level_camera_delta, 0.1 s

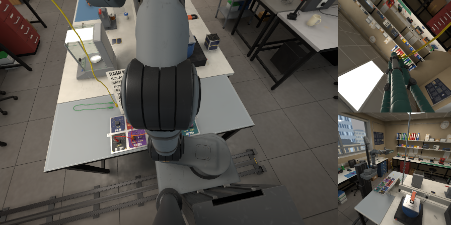R -296 111 382, -98 5 17, 5 100 -2, 15. Base. Camera 1709, 0 89 46, 100 0 0

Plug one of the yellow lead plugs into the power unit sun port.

R500500501500500500495 B500508500
